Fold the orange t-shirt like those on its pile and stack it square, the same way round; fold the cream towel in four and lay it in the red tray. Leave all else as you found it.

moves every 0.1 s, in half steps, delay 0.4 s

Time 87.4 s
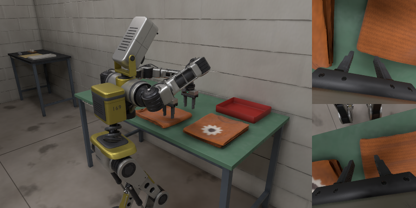C521 R519657596500600500431499572055e555566545 L557657632500600500431500572055e486596645

R498500501
hold
hold
R493514498506504505500 L496512495506500505500
R486526496509506510497 L495526491509500510497
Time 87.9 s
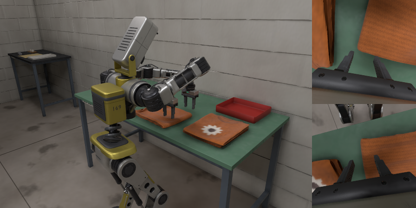C521 R519657596500600500431500572055e555566545 L557657632500600500431500572055e486596645

R484532495512508511500 L494532487510500512500
R482530497511508509500e508510498 L492532488509500510500
R480530496511508509500e504510501 L491530490511500509500
R482530497509506510500 L494530489511500509500
R491530497506504506500 L496530493506500506500
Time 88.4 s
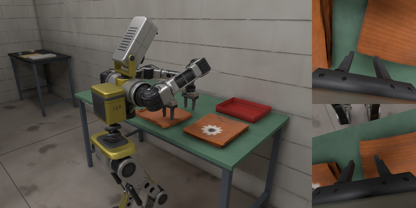C521 R518660596497600503433496574052e556568544 L556660631497600503431496572052e488597643

R497528499 L499528496501500504497
R500526500 L501526502500500500497
R501522502 L500524500
R500518500 L500518500
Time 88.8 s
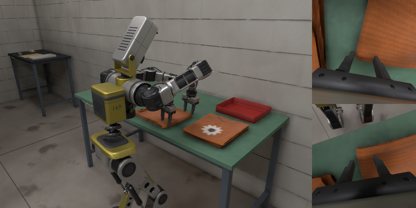C521 R514666595490599511437485577052e557571544 L555666629490599511432485571052e491599638

R500514500 L500512500
R500508500 L500510500
R500506500
L500504500
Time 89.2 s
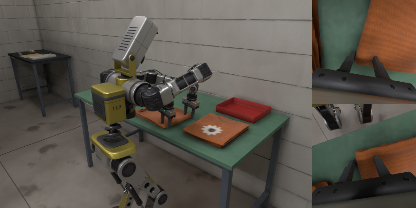C521 R513672595489599513438483577052e558574545 L555672629489599512432484571049e492602637

hold
hold
R499504503500500500491 L497504503500500500492
R495504506500500500484 L494504506500500500490
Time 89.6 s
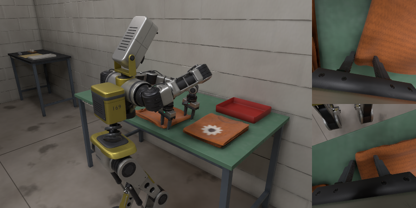C521 R513674595490599513438484577052e558575546 L555674629489599512432484571049e492603636

R494504508 L494504506500500500493
R495504506500502500490 L494504506500500500490
R495504506500500500490 L494504506
R495504506498500501493 L494504506498500501490
R494504506 L494504506498500501490
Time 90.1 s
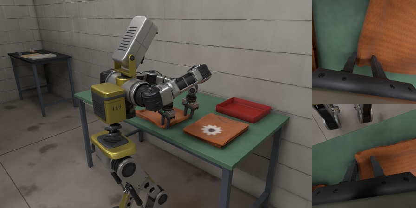C521 R513674596490599513438484577036e557576546 L554674630489599512432483571035e492603637

R494504506500500500492 L494506506500500500493
R494504506 L494506508
R495506506498500501494 L494506506498500501493
R495506506498500501500 L494506508
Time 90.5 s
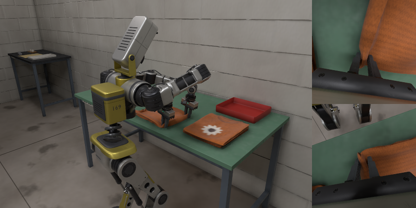C521 R512674597490599513439483577020e557576547 L553673631489599512432483572020e491603639

R495506504 L495506506500498500495
R497504503 L497506505500498500495
hold
L499506503500500500500
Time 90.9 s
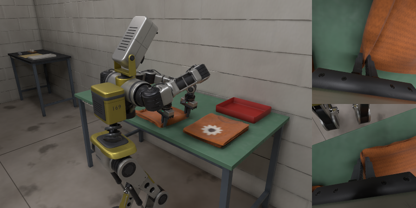C521 R511673598490599513439483577009e556576548 L552673632489599512432484572010e490603640

hold
hold
hold
hold
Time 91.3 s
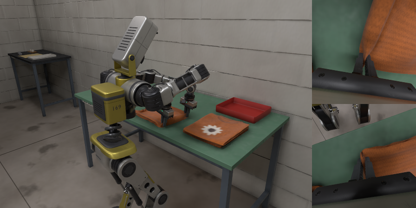C521 R511673599490599513439483577008e556576549 L551673632488599512432484571008e489603641

hold
hold
hold
hold
hold
hold
hold
hold
hold
hold
L501508502
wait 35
R497480503498494501500 L497482505
R493456504498490501500 L494458508499502498500e491470518
R492444507497490499500 L492444509497502497500e486460523
R492442507499492498500 L492442509496502495500
R490444509497494499500 L492444509498500492500
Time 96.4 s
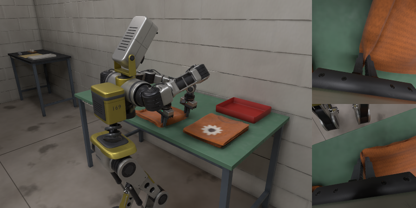C521 R511673599490599513439483577008e556576549 L551673632488599512432483571008e489603641

R490444509497498497500 L492442509497500490500
R488444510497498497500 L490442509497500490500
R489444512497498497500 L488444510497498490500
R491444511497500497500 L490444509497498490500
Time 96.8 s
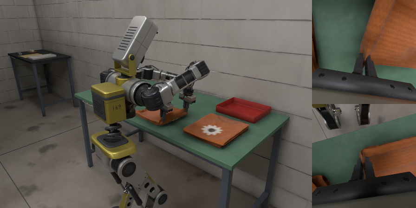C521 R509663600490599511433485573008e555571547 L550663634491599511433486573008e486596645

R490446509497500497500 L490444509497498490500
R492444507497498497500 L490444509497500490500
R494444506 L492444509497500490500e472472517
R496444508499498498500 L493444511501498491500e476468512
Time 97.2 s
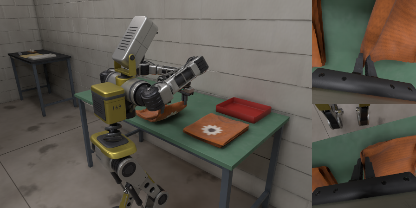C521 R507650602492599509432488572008e553565547 L548650636498600509432492573008e480590652

R498442507503498495500e484468488 L495442510505496490500e482468508
R497442505505496494500 L495440510506496492500
R497440505505496494500 L493438511506496492500
R499440504505496494500 L495442510508496491500
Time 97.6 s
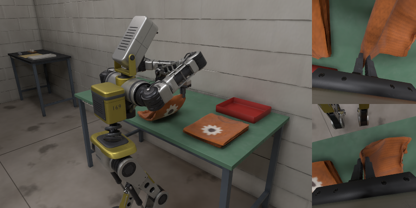C521 R505638604494600507431491572008e550559546 L546638638505600507431499573007e474585656

R499440504505496494500 L495442510508494491500
R499442504506496494500 L494440508506494492500
R501442504506496494500 L494440508506496492500
R501442502505496494500 L496442508508496491500e488466495
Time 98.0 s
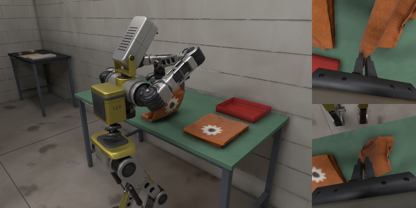C521 R505625605497600509429491570008e547553544 L544625640512599511429501571007e470578657

R501444502505496494500 L498444507508494491500
R501444502504492492500 L500446506505492490500
R504446501505490490500 L502446506503490489500
R510446497505486490500 L501444504501486485500
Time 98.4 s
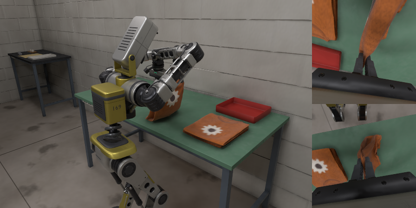C521 R505613606501599514427492568008e545548540 L543612642518597516427502568007e467573658

R516444491505482490500 L503444501499484484500
R523444486507482487500 L503444501499482484500
R528444483507482487500 L503444503499482484500
R533446479505480488500 L503444501498482482500e487474493
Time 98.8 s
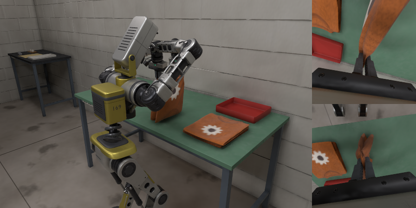C521 R505600606506598517423494563008e542543537 L543600643524595521424505565007e465567657

R537448478505480488500 L503448501498482482500
R539452477507482487500 L503454501497482484500
R539458477507482487500 L503458503497482484500
R541466477504480486500 L503466503498482482500
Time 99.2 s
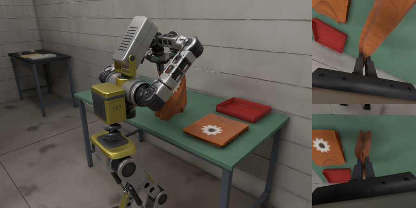C521 R510588604512597523415498553008e543541531 L543588644532592524417515555007e463562656

R541472477502480487500 L503472501498482482500
R541476478501480485500e512504465 L504478499493482483500
R546482479499480484500e511504467 L506482498491480484500
R550484480497480484500 L505484496489480485500
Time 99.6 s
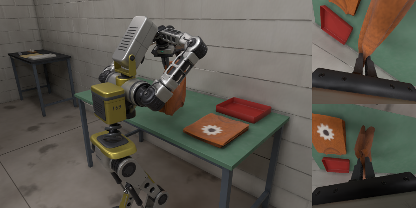C521 R518578599517594529408504540008e546540523 L544578644540588527414526543007e461558654

R555484481497478484500 L506484494489480485500
R557486482497478484500 L508486491489480485500
R559488481497480484500 L507488489489482485500
R562490483497480484500 L507490487489482485500
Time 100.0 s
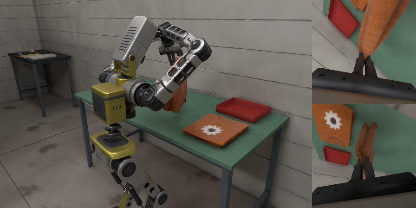C521 R527573594522592533404514526008e549541515 L545573644547583529413539529007e459557655

R562490484497478484500 L508490487489480485500
R560492485497478484500 L510492486489480487500
R559496488496480482500 L510496486489480487500
R560498489495480483500 L510498486489482485500e499494496
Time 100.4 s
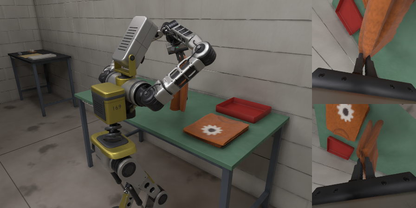C521 R539570590528590534404526510008e552545509 L546570642552580529415550513007e459557654

R558498490493480485500 L510500486487484485500
R558498490493482485500 L512498484485484486500
R558498492495482483500 L512500479483484486500
R561500495495482483500e505512484 L514500479485484486500
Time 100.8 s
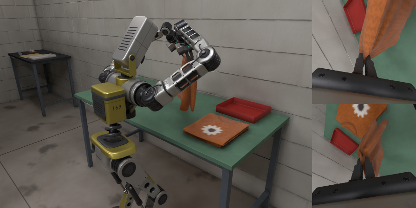C521 R553569587532587537407537494008e556549504 L548568639556577531420559497007e460556654

R561500495493482485500 L514500479485484486500
R560500496493480485500 L514500477485484486500
R556500499495482485500 L514500479485486486500
R535500499497490490500 L508500485491492490500
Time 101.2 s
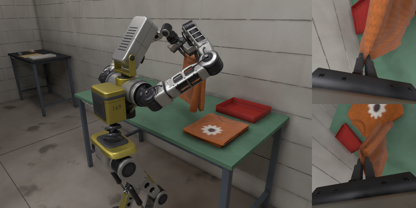C521 R565568585537585538414547479008e558553500 L551568636560574530428566481007e460556653

R511500501499496496500
hold
hold
hold
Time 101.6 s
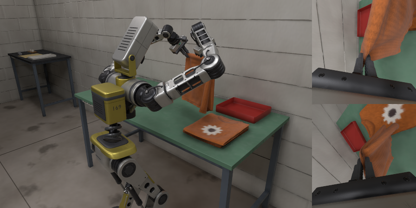C521 R578568584541582539423554466008e560556498 L554568631564571529438570466007e463556652

hold
hold
hold
hold
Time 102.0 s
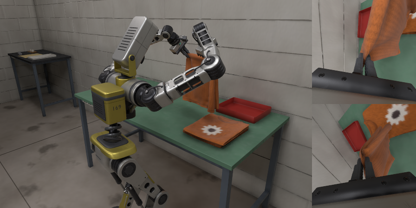C521 R580569584541582540425555464008e560556498 L554568630565571528439571464007e463556652

hold
hold
hold
hold
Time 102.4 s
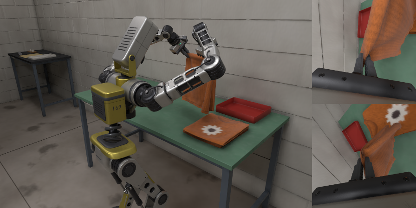C521 R580569584541582540425555464008e560556498 L554568630565571528439571464007e463556652

hold
hold
hold
hold
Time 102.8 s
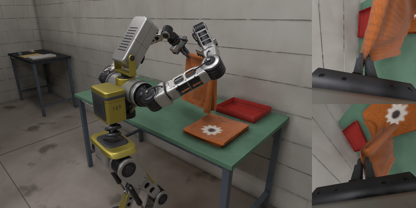C521 R580568584541582540425555464008e560556498 L554568630565571528439571464007e463556652

hold
hold
hold
hold
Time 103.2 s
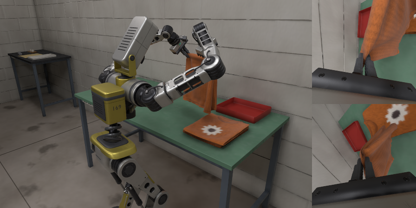C521 R580568584541582540425555464008e560556498 L554568630565571528439571464007e463556652

hold
hold
hold
hold
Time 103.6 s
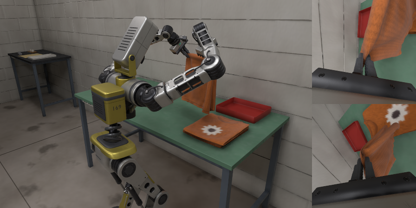C521 R580568584541582540425555464008e560556498 L554568630565571528439571464007e463556652

hold
hold
hold
hold
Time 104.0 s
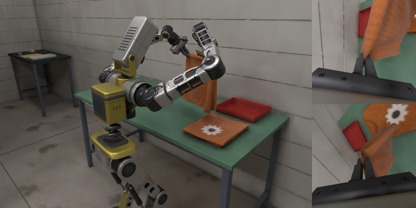C521 R580569584541582540425555464008e560556498 L554568630565571528439571464007e463556652

hold
hold
hold
hold
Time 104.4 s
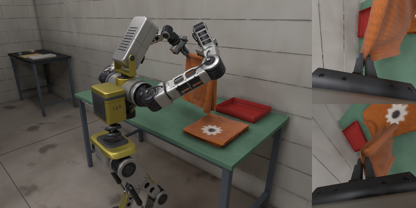C521 R580569584541582540425555464008e560556498 L554568630565571528439571464007e463556652

hold
hold
hold
hold
hold
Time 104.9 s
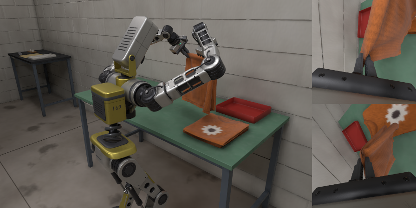C521 R580569584541582540425555464008e560556498 L554568630565571528439571464007e463556652

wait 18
B502500496
B507500484
R502500499 L503500501 B514500466
L506502498 B521499450
R503500497 B525498441
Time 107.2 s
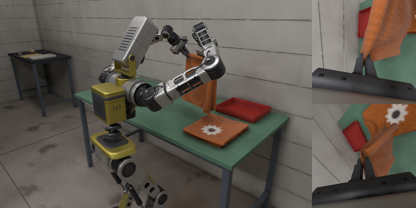C521 R580568584541582540425555464008e560556498 L554568630565571528439571464007e463556652

R503500497 B525498441
B522499448
B516500462
B508500481
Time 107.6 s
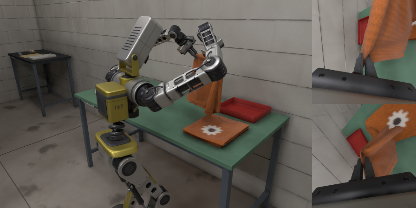C521 R589568573546582535421555473008e560556492 L569568622568571521435571471007e477556654

R496498501
R494498502 L495496504
L497498503
hold
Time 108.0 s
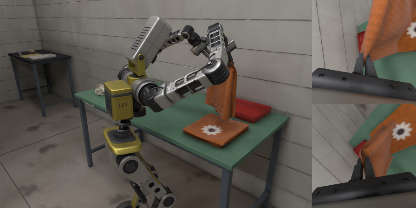C521 R599569558550582528418555484008e558556481 L586569610570571511432570480007e501556654

R502500499
hold
hold
hold
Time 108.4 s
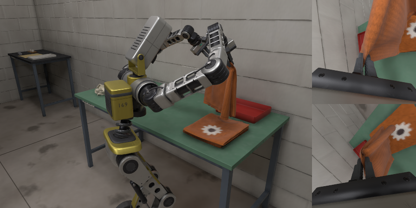C521 R598568559550582528418555484008e558556480 L585568610570571511432571480007e502556654

hold
hold
R519500513501494496500 L504500507499494498500
R535500525502488493500 L511500515499488498500
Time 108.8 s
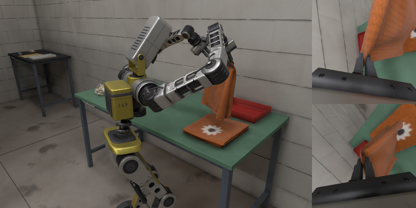C521 R599568559550582528418555484008e558556480 L585568610570571511432571480007e502556654

R543502530502486493500 L517502520499486498500
R543502530504486492500 L515502520499486498500
R543502530503486491500 L514502519499484498500
R541502531503486491500 L516502518499484498500
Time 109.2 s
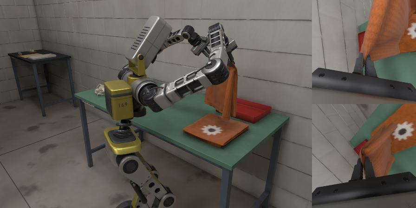C521 R601568560551581530420557481008e559557481 L586568611570570513433571478007e502556654

R541502531504486492500 L517504520499486498500
R541504529504486492500 L515504520499486498500
R541504529503486491500 L515504520499484496500
R541504529503486491500 L517504520499484496500
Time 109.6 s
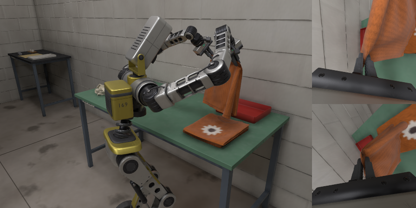C521 R610569567551578537426562474008e561559485 L589569615569570521436571470007e504556652

R541504531503486491500 L517506522499486498500
R541506529503488491500 L520506523499486498500
R541506529501490491500 L519506521499488496500
R541506529499492492500 L519506519496492495500
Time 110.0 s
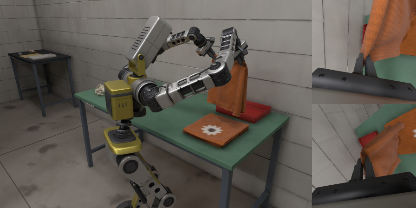C521 R619570573552574544432566468008e564561490 L593570619567569528441572463007e506556650

R539506532499494492500 L519506521496494495500
R537508530501496491500 L522508524496494495500
R537510530501496491500 L524510522496494495500
R537510532499494492500 L522510522496494495500
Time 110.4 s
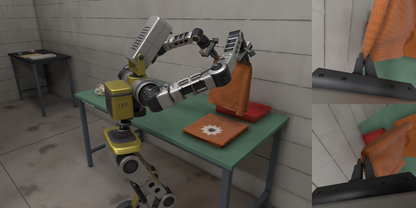C521 R628571580552570549439571464008e566564496 L597571624566568533446573458007e508557648

R536510535499494492500 L522510522498494494500e504504499
R536512535499496492500 L522512524498494494500
R536512533499496490500 L524512522496494495500
R534514535499496490500 L524514524496494495500
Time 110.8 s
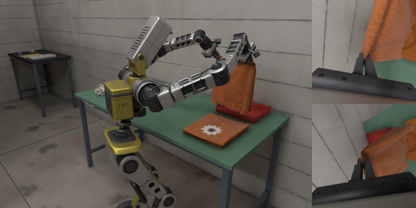C521 R637573586554567551445574461008e568566504 L602573629566567534450573454007e509560649

R535512537501496491500 L526514523496494495500
R532512534501494491500 L524512522497494497500
R519508521 L515508514
R508502506 L504502505499498498500
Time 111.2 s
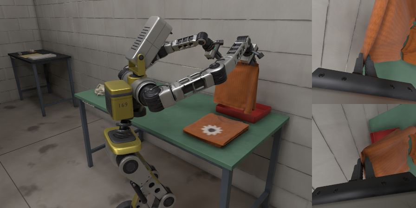C521 R644576594556564553451577459008e568568514 L607576634567565536455574450007e510561648

hold
hold
R500500500
hold
